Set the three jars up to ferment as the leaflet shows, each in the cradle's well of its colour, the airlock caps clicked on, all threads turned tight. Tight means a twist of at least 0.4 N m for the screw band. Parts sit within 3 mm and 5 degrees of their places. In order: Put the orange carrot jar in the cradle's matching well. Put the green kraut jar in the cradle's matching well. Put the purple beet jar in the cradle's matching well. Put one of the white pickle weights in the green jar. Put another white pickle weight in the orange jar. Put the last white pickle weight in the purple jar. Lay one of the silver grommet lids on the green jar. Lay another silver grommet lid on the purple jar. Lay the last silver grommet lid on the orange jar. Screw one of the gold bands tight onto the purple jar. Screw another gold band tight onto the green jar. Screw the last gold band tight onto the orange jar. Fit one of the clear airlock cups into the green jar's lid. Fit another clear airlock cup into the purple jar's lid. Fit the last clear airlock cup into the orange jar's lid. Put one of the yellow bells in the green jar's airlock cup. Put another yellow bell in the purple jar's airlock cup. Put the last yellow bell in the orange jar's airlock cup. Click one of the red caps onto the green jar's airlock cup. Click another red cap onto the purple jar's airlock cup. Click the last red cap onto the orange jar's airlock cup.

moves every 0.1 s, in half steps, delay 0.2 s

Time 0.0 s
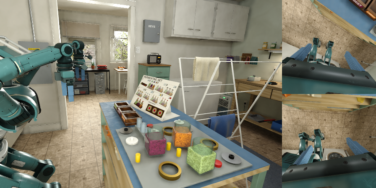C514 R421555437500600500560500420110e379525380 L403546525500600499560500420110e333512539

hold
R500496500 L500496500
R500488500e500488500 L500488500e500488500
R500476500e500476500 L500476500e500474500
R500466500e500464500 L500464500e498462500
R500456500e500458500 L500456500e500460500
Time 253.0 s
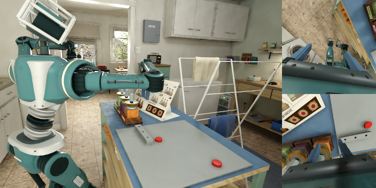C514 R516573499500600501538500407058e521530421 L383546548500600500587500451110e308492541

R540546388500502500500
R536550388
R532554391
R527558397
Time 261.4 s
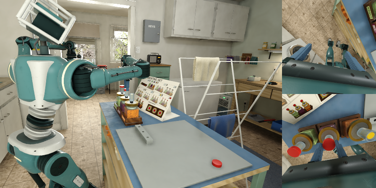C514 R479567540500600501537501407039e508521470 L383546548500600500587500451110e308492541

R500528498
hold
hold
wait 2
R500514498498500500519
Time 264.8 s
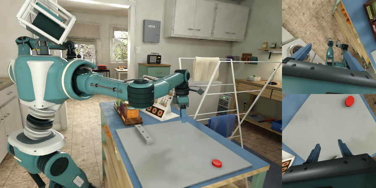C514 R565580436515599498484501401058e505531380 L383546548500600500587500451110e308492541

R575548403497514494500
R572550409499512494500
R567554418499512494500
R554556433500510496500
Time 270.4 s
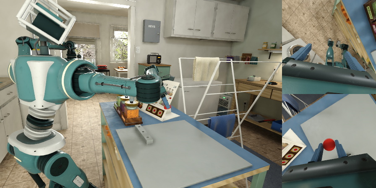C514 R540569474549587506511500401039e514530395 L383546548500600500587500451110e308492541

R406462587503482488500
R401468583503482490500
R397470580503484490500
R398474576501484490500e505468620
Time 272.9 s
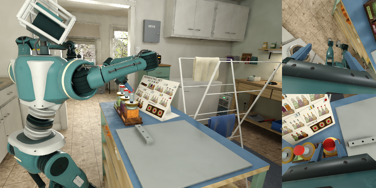C514 R489561510559577524537500407039e514507449 L383546548500600500587500451110e308492541

R506510501
R508504503
R510502503499500508500
R508502503493500517500
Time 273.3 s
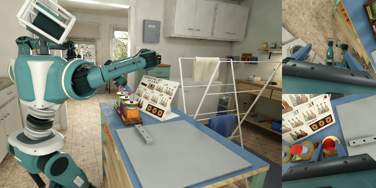C514 R490563510559577524537500407039e514507449 L383546548500600500587500451110e308492541

R506504503490500527500
R504504502489500533500
R504504502487500535500
R502506502487500535500
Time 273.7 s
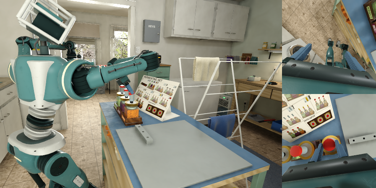C514 R491564511545587518537500407039e517509444 L383546548500600500587500451110e308492541

R500508500487500535500
R500508500489500531500
R500506500494500519500
R498506500
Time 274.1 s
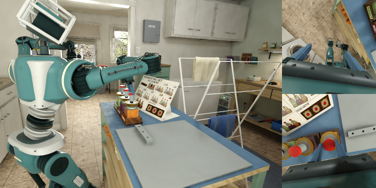C514 R492565511522597509537500407039e518512440 L383546548500600500587500451110e308492541

hold
hold
hold
R500512500
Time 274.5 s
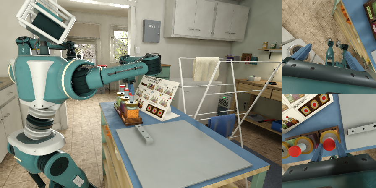C514 R491566511519598508537501407039e518513440 L383546548500600500587500451110e308492541

R500518500
R500524498
R500530498
R500530500
hold
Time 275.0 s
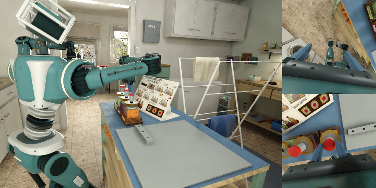C514 R491566511520598509537501407039e518513440 L383546547500600500587500451110e308492541

hold
R500514500496498502513
R498502498
R498498498
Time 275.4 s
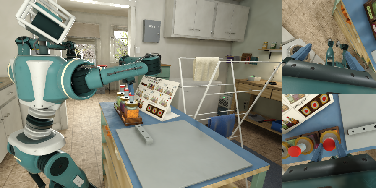C514 R491566511520597509537501407039e518513440 L382546547500600500587500451110e308492541

R498488500
R500474500
R500456498
R493440485e497474484
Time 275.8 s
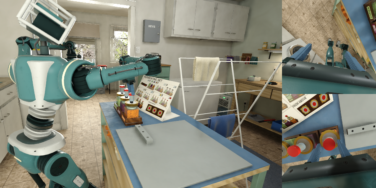C514 R491566511519598508537500407052e518513440 L383546548500600500587500451110e308492541

R483434467e496468474
R477442448
R472458438502500498500
R475474442
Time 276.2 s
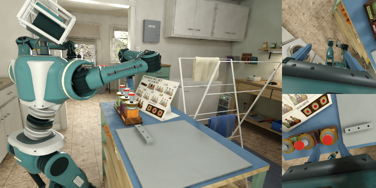C514 R490554508520598508537500407052e517508438 L383546548500600500587500451110e308492541

R480484456
R490494475
hold
hold
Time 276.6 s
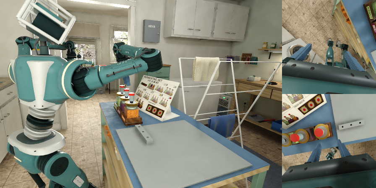C514 R485547495521597509537501407052e517506430 L383546548500600500587500451110e308492541

R500500500
hold
hold
hold
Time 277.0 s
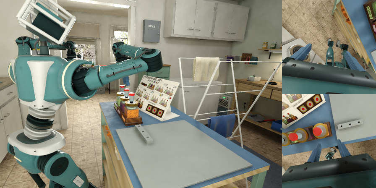C514 R484547495521597509537500407052e518507429 L383546548500600500587500451110e308492541

hold
hold
hold
hold
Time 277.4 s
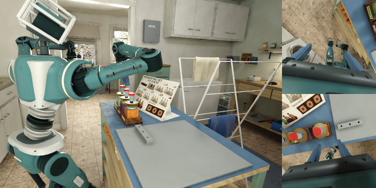C514 R484547495521597509537500407052e518507429 L383546548500600500587500451110e308492541

done
